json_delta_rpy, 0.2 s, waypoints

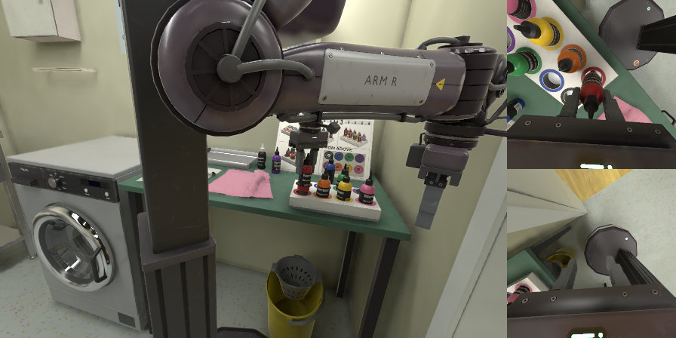R 264 -225 157, 0 0 -100, -93 -37 0, 49. L 305 131 117, 0 0 -100, -100 5 0, 37. Base. Camera -159 -389 343, 45 83 -32, 89 -46 4

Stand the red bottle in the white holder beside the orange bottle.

{"right": {"position": {"x": -0.3, "y": 0.0, "z": 0.1}}, "left": {"position": {"x": -3.2, "y": 2.0, "z": -14.5}, "rotation": {"roll": 0.0, "pitch": -0.1, "yaw": 0.0}, "grip": 0.28}}
